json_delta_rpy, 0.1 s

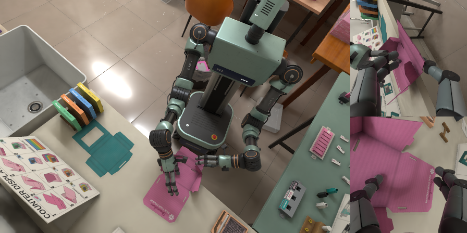R 736 -54 52, 40 56 -72, 83 12 55, 105, tips 0 -62 145, 12 60 147, -12 60 147. L 602 18 33, 28 -82 -50, -18 47 -87, 40, tips 0 30 146, 12 -28 147, -12 -28 147. Base. Camera 950 -100 1039, -46 -8 -89, -39 91 12

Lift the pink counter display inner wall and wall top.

{"right": {"grip": 0.88}, "left": {"position": {"x": 7.3, "y": -2.1, "z": 6.4}, "rotation": {"roll": 1.1, "pitch": 2.1, "yaw": 0.0}}}
